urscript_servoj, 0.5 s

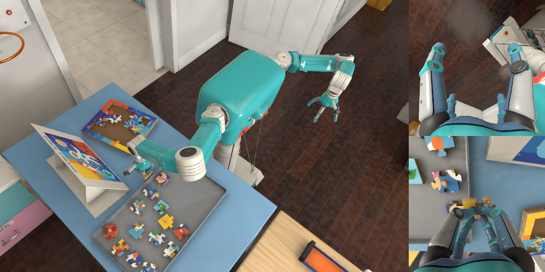R joints 117 82 95 125 -102 -62 41, -93 -567 90, -1 0 -100, -75 67 0, 7, tips 0 -7 123, 9 0 123, 0 13 123, -11 0 123. L joints 81 59 -43 122 -75 110 -7, 369 205 211, 0 0 -100, 0 -100 0, 126, tips 0 73 123, 73 0 123, 0 -73 123, -73 0 123. Torso joints 326. Base. Camera 483 -903 1277, -34 46 -82, 76 65 5
servoj([2.0373, 1.4226, 1.6599, 2.1870, -1.7793, -1.0829, 0.7140]) # right
rq_move(241) # right
set_thumb([0.000, -0.007, 0.123]) # right
set_index([0.009, 0.000, 0.123]) # right
set_middle([0.000, 0.013, 0.123]) # right
set_ring([-0.011, 0.000, 0.123]) # right
servoj([1.4152, 1.0257, -0.7496, 2.1253, -1.3031, 1.9284, -0.1231]) # left
rq_move(0) # left
set_thumb([0.000, 0.073, 0.123]) # left
set_index([0.073, 0.000, 0.123]) # left
set_middle([0.000, -0.073, 0.123]) # left
set_ring([-0.073, 0.000, 0.123]) # left
set_torso([0.326])
set_base([0.000, 0.000, 0.0000])

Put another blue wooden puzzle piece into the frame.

servoj([1.9899, 1.8562, 1.4670, 2.0694, -1.7379, -1.2209, 0.2627]) # right
rq_move(255) # right
set_thumb([0.000, 0.001, 0.119]) # right
set_index([-0.002, 0.001, 0.117]) # right
set_middle([-0.001, 0.000, 0.117]) # right
set_ring([0.002, 0.001, 0.116]) # right
set_base([0.000, 0.000, -0.0001])
